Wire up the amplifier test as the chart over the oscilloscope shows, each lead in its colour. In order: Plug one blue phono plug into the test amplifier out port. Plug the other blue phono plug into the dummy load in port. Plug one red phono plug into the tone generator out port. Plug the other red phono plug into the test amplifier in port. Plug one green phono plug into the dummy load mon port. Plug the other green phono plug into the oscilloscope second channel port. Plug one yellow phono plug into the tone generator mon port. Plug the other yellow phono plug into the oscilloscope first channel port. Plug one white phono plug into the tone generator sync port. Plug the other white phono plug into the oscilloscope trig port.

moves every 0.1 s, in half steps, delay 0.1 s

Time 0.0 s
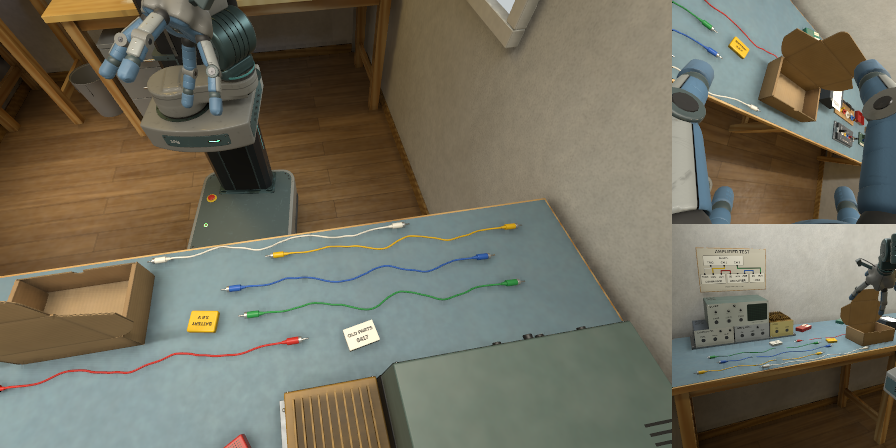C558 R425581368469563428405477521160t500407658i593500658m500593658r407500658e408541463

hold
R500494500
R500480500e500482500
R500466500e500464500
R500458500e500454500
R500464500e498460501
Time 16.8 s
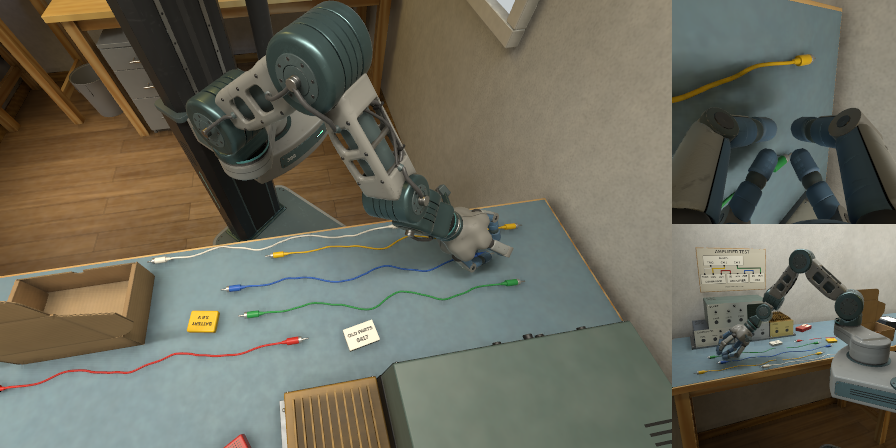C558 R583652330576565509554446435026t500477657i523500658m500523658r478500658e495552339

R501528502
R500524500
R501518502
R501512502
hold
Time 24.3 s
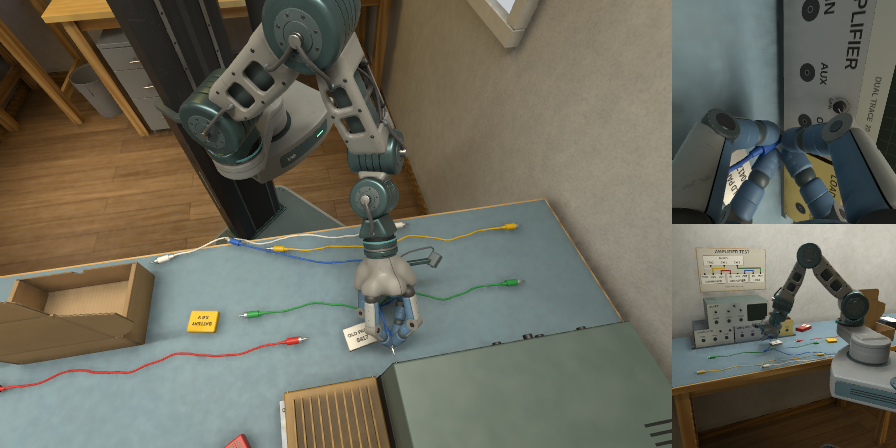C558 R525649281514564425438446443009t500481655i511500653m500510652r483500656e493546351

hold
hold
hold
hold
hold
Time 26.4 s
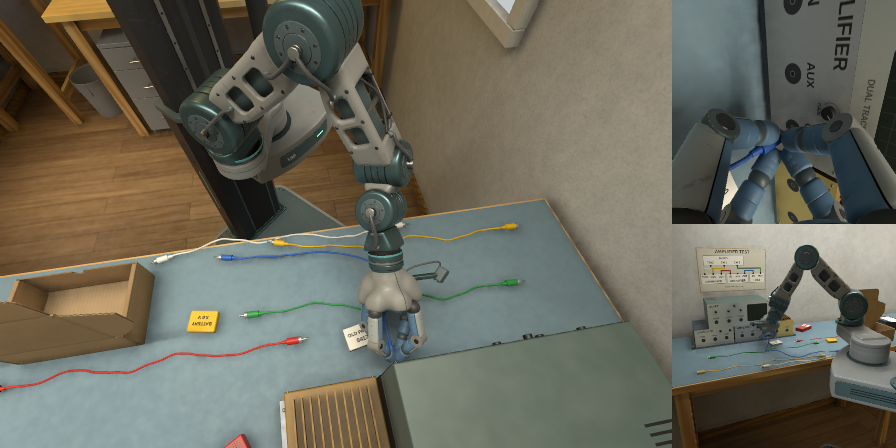C558 R526649274511565424436446445009t500481655i511500653m500510652r483500656e493548348

R501500492
R501500494
R500500497
hold
hold
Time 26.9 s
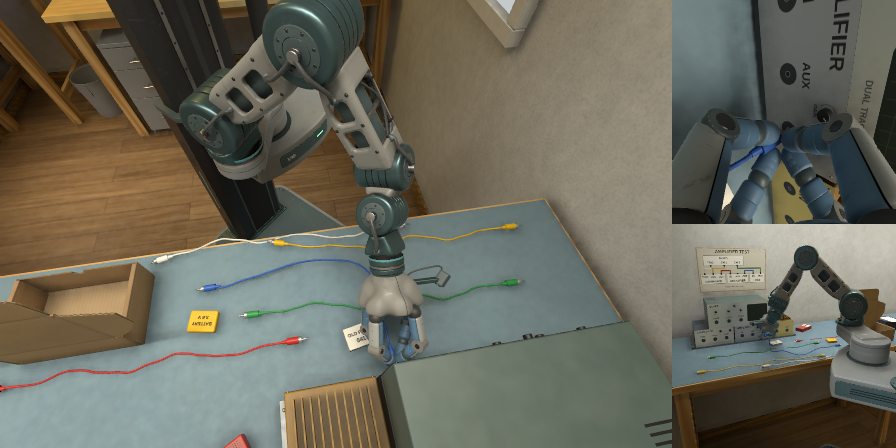C558 R526649273511565424436446445009t500481655i511500653m500510652r483500656e493548347

hold
hold
R500500497
R501500494
R501500494
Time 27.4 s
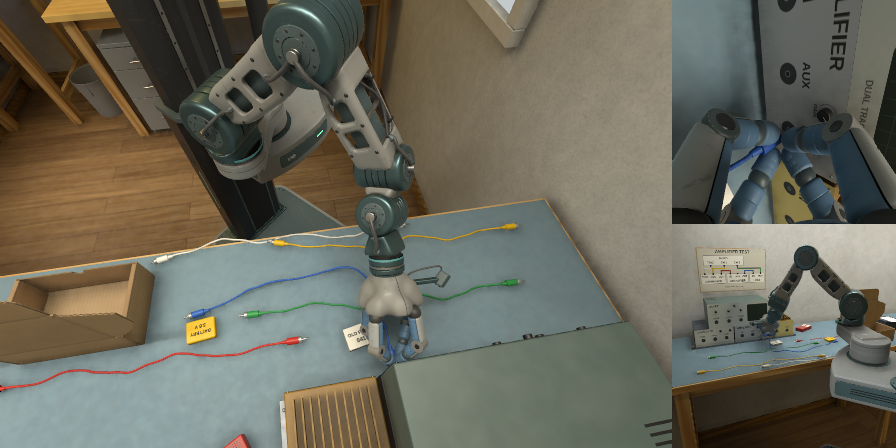C558 R526649273511565424436446445009t500481655i511500653m500510652r483500656e493548347

R501500494t500510496i491500495m500491495r516500491
Rt500512494i487500493m500488493r520500489
Rt500515492i484500490m500485490r523500486
Rt500517491i481500488m500482488r526500484
Rt500519489i479500485m500479485r529500480
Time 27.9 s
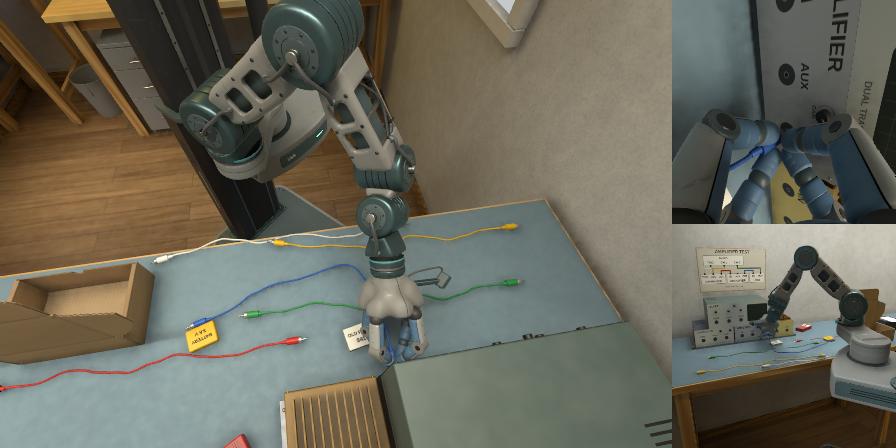C558 R526649272511565425436446445009t500482655i510500652m500509652r483500655e493548346

Rt500521488i477500483m500477483r532500478
Rt500520488r531500478
hold
hold
hold
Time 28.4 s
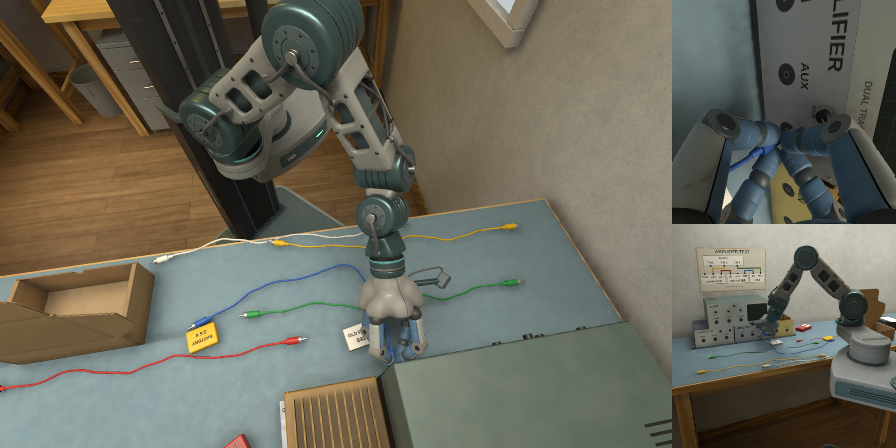C558 R526649272511565425436446445007t500482655i509500652m500508652r484500655e493548346

hold
hold
hold
hold
hold
